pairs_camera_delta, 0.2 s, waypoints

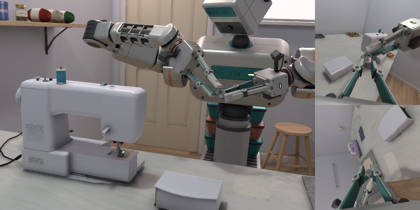R 168 -51 948, 48 69 -54, -47 73 50, 19. L 214 -29 961, -94 29 -16, -25 -29 92, 22. Camera 452, 4 -97 -24

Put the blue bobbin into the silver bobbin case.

R: position x=+1 y=+2 z=+1 rotation rx=+0.1 ry=-2.0 rz=+2.1 grip=-9 | L: position x=-1 y=-1 z=+0 rotation rx=-0.1 ry=-0.1 rz=+0.2 grip=-22
